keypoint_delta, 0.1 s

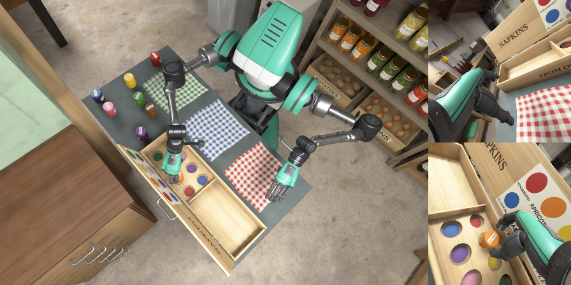R -104 1151 320, 0 100 -1, -19 -1 -98, 52, tips 16 13 125, 24 79 126, 6 80 125, -10 40 59, -21 39 53. L 297 1110 253, -19 94 -29, 49 35 80, 96, tips 15 12 123, 21 -106 124, 4 -106 125, -13 -107 122, -28 -104 102. Base. Camera 1264, 4 93 37, 100 -5 0

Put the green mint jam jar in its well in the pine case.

R506478519506501494493501506t500501500i499500500m500499500r500500503l500500502 L500500500 B500500500
